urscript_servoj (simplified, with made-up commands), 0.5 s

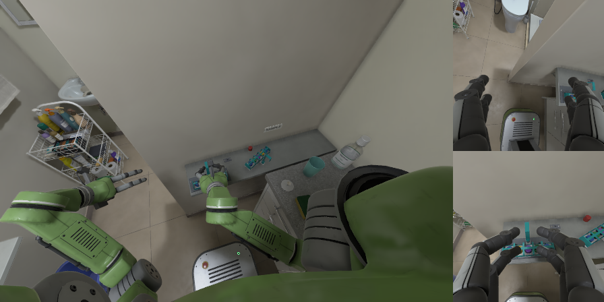R joints -50 -65 74 104 -12 -91 163, 416 -40 1074, 80 0 -60, 0 -100 0, 26, tips 19 -21 146, 18 21 147, -18 21 146, -18 -21 147. L joints 33 -17 41 116 151 151 -155, 448 288 1077, 55 -25 -80, 8 -94 34, 126, tips 18 74 147, 18 -74 147, -18 -74 147, -18 74 147. Torso joints 781. Base. Head -16 53. Camera 103 -20 1620, 58 -17 -80, -28 -96 0
right: servoj([-0.8642, -1.1258, 1.2912, 1.8179, -0.2104, -1.5798, 2.8391])
right: rq_move(202)
right: set_thumb([0.019, -0.021, 0.146])
right: set_index([0.018, 0.021, 0.147])
right: set_middle([-0.018, 0.021, 0.146])
right: set_ring([-0.018, -0.021, 0.147])
left: servoj([0.5834, -0.2986, 0.7201, 2.0235, 2.6289, 2.6425, -2.7039])
left: rq_move(0)
left: set_thumb([0.018, 0.074, 0.147])
left: set_index([0.018, -0.074, 0.147])
left: set_middle([-0.018, -0.074, 0.147])
left: set_ring([-0.018, 0.074, 0.147])
set_torso([0.781])
set_base([0.000, 0.000, 0.0000])
set_head([-0.2795, 0.9238])

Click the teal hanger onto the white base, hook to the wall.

halt
